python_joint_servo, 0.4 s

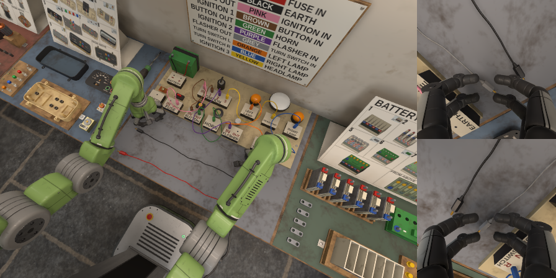R joints 10 13 43 52 53 -139 6, 573 -287 25, 0 0 -100, 80 60 0, 23, tips 19 -19 131, 18 20 130, -18 19 131, -18 -19 130. L joints -2 17 29 68 62 -150 25, 570 176 26, 0 0 -100, -78 62 0, 23, tips 18 19 130, 18 -20 131, -18 -19 130, -18 19 131. Torso joints 717. Base. Camera 361 -210 790, 29 16 -94, 46 -89 -1
right.servo_j([0.179, 0.221, 0.759, 0.915, 0.925, -2.421, 0.098])
right.gripper.move(0.023)
right.move_thumb(0.019, -0.019, 0.131)
right.move_index(0.018, 0.020, 0.130)
right.move_middle(-0.018, 0.019, 0.131)
right.move_ring(-0.018, -0.019, 0.130)
left.servo_j([-0.042, 0.292, 0.504, 1.184, 1.079, -2.612, 0.444])
left.gripper.move(0.023)
left.move_thumb(0.018, 0.019, 0.130)
left.move_index(0.018, -0.020, 0.131)
left.move_middle(-0.018, -0.019, 0.130)
left.move_ring(-0.018, 0.019, 0.131)
torso.move(0.717)
base.move(0.000, 0.000, 0.000)

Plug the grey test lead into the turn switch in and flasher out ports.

right.servo_j([0.172, 0.201, 0.816, 0.859, 0.899, -2.388, 0.387])
right.move_thumb(0.019, -0.020, 0.130)
right.move_middle(-0.018, 0.020, 0.130)
left.servo_j([-0.050, 0.271, 0.563, 1.126, 1.043, -2.568, 0.722])
left.move_index(0.018, -0.020, 0.130)
